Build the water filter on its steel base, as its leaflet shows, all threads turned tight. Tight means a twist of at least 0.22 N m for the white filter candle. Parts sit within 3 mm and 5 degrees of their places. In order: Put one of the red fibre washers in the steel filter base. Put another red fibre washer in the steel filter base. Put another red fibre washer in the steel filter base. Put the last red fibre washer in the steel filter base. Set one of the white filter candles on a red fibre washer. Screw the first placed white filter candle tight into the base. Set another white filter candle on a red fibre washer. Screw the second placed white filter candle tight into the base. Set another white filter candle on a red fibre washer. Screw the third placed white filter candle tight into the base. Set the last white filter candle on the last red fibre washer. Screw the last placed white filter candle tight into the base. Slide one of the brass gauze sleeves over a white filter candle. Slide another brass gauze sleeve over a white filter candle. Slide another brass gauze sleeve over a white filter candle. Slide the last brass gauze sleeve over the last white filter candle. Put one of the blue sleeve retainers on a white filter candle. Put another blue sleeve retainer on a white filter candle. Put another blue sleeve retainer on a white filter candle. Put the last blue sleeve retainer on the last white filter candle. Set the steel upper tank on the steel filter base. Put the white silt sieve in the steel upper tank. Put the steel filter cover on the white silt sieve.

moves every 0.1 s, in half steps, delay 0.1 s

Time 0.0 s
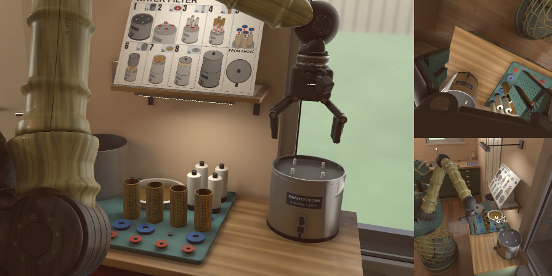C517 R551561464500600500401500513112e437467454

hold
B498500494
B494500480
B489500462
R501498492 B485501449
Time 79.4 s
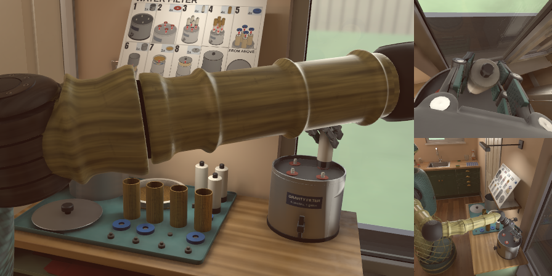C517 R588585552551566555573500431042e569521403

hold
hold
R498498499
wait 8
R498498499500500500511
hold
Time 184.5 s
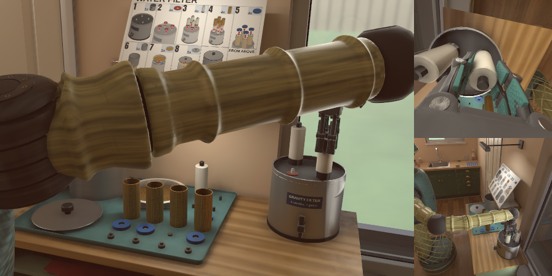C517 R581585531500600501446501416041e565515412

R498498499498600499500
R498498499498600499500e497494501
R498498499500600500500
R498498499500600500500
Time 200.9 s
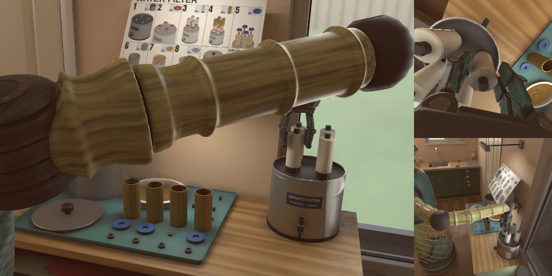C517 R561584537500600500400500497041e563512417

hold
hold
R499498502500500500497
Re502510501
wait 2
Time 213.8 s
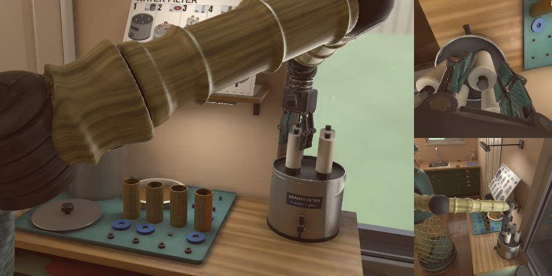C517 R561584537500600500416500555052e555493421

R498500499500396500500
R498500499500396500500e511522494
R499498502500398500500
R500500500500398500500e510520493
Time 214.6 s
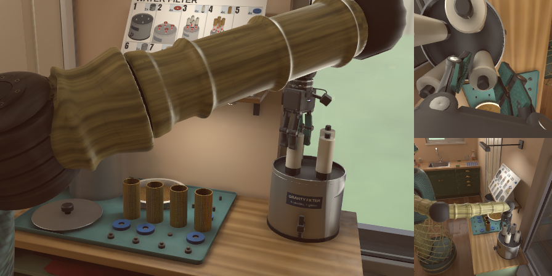C517 R561584537500600500447500416052e559501419

R497498501502398501500
R500500500500398500500e506518496
R498498499500396500500
R498500499500396500500
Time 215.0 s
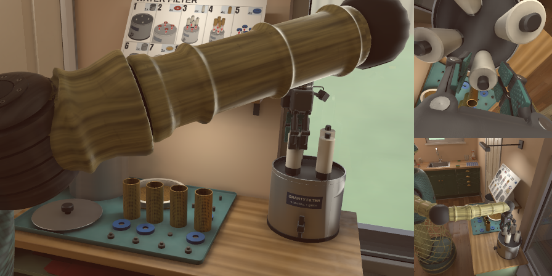C517 R561584537500600500522500403052e560504418

R498500499500396500500e505516498
R498500499500398500500
R500500500502398501500e505514498
R500498500502412501500
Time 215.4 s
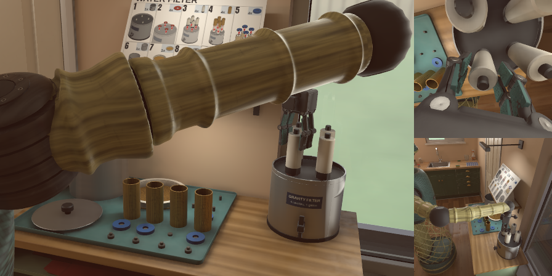C517 R561584537500600500585500447052e561507417

R498498499500440500500
R497498501501468498487
hold
R498500499500498500500
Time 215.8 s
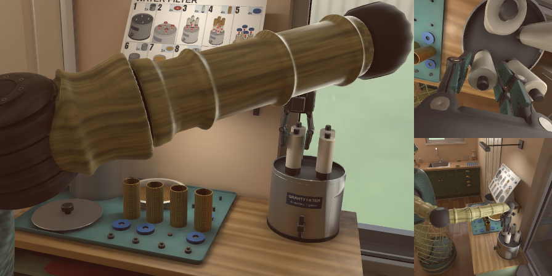C517 R561584537501600500597500475041e561508417

hold
hold
R498500499500500500497
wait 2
R498500499500528500500e501502498
R498500499500556500500
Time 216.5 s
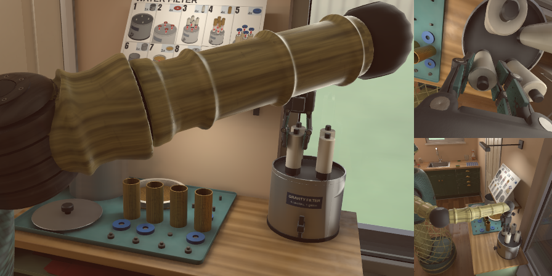C517 R561584537500600500594500467041e561508417

R498500499500578500500e499498502
R498500499500594500500
R498500499499600502500
R498500499499602502500e496488505
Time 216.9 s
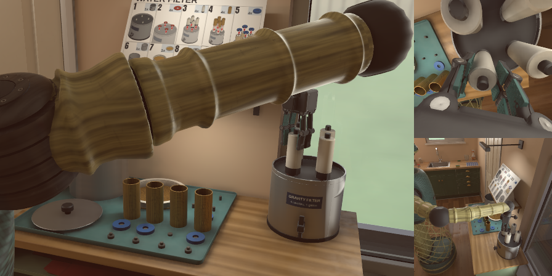C517 R561584537500600500544500410041e561505417

R497500501498602499500
R497500501498602499500e494488504
R497500501498602499500
R497500501500602500500e494484504
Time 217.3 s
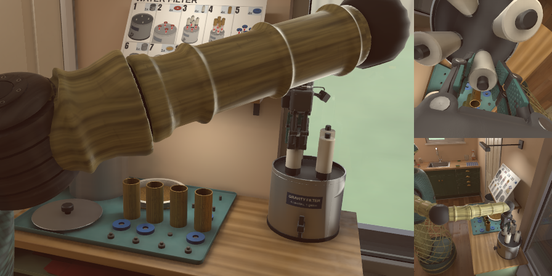C517 R561584537500600500478500403041e560503418

R497500501500602500500
R497500501498602499500e493486506
R497500501498602499500
R497500501500602500500e494486504
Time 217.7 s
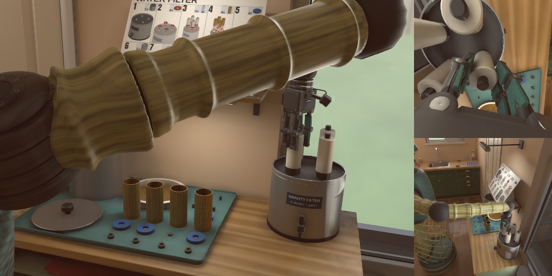C517 R561584537501600500415501447041e558499419

R497500501500600500500
R497498501500602500500e491484505
R497498501500602500500
R497498501500602500500
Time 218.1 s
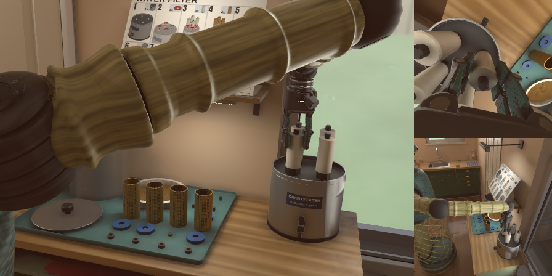C517 R561584537501600500402501521041e556495420

R497498501500602500500e490480507
R497498501500602500500
R497498501500602500500e488480508
R497498501500602500500
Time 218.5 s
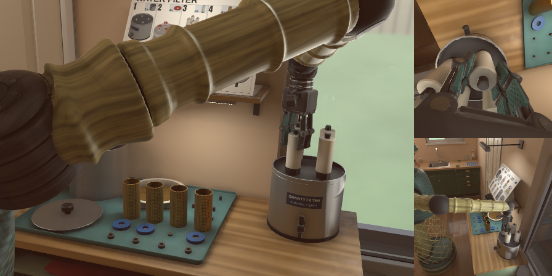C517 R561584536500600500446500584041e554490422

R497498501500602500500e484476510
R497498503500602500500
R497498503500602500500e483478512
R497498503500600500500
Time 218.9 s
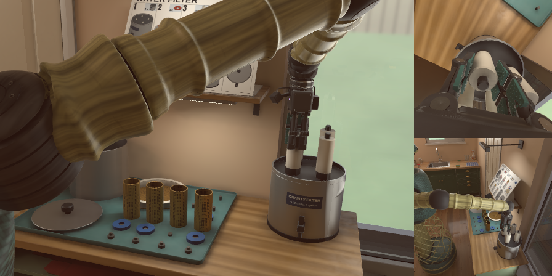C517 R561585536500600500521500598041e550485424

R497498503500600500500e480476515
R497498503500602500500
R497498503500602500500e475472517
R497498503499598502500
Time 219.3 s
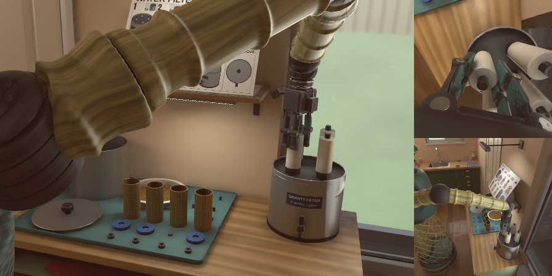C517 R562585536501600500584499555041e545479427

R497498503500576500500e481480513
R497498503500550500500
R497498503500524500500
hold
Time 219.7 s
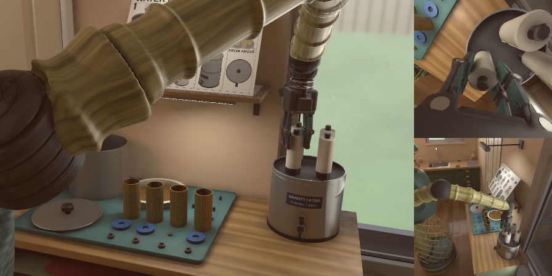C517 R562585536500600500599500516041e542476429

hold
R497498501500500500500
hold
hold
hold
R498498499500500500500
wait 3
R497498501500500500511
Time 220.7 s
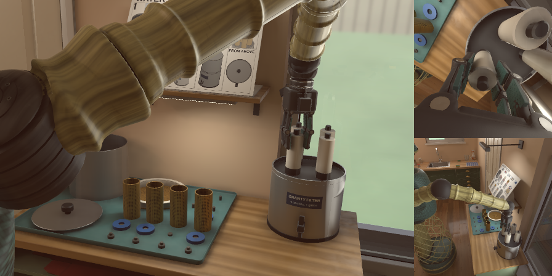C517 R562585536500600500599500515041e542476429

hold
hold
hold
hold
R498500499500476500500
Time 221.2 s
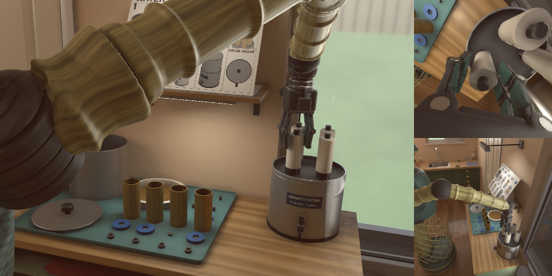C517 R561584536500600500599500515052e542476429

R497500501500442500500
R497500501502418501500e524526485
R498500499500404500500
R500500500500396500500e527530479
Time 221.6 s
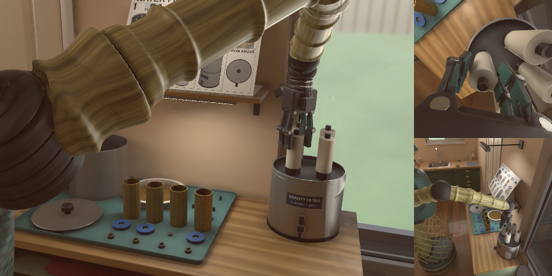C517 R561585536500600500575500566052e546480427

R499496502500394500500
R500500500500394500500e524532485
R498500499500396500500
R499500497502396501500e519526487
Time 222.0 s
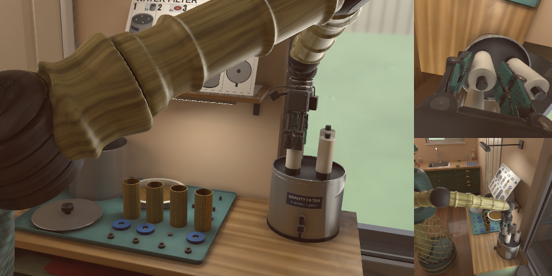C517 R561585537500600500504500600052e551487424

R498498499502394501500e519526487
R498498499500394500500
R497500501501396498500e514524493
R497500501500396500500
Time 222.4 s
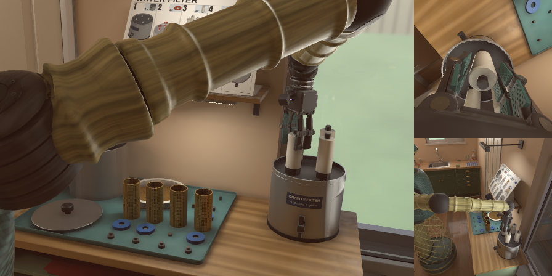C517 R561584537500600500437500578052e554492421

R500500500500396500500e512524492
R500500500500398500500
R498498499500400500500e510520492
R498498499500400500500
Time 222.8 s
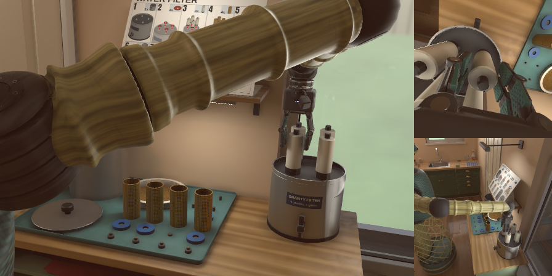C517 R561585537500600500401500510052e557496420

R498500499500400500500e510520493
R500498500502400501500
R498500499500400500500e509520495
R498500499500398500500
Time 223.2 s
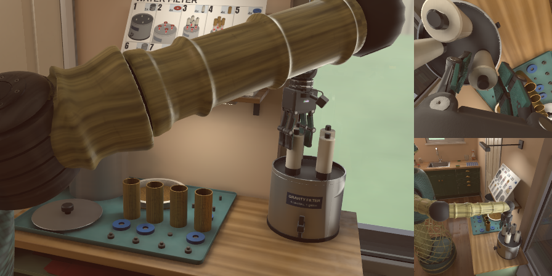C517 R561584537500600500421500438052e559501419

R497500501500400500500
R498498499500400500500e506516496
R498498499500400500500
R500500500502400501500
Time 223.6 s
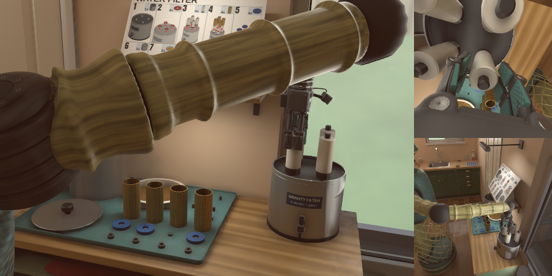C517 R561585537500600499487499401052e560504418

R499498502502400501500e506516496
R497498501500402500500
R498500499500422500500
R498498499500448500487
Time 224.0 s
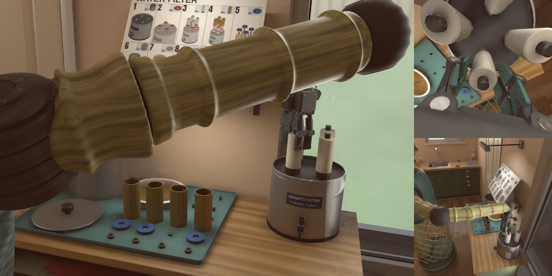C517 R561585537500600500562500421052e561506418

R498498499500474500500
hold
hold
hold
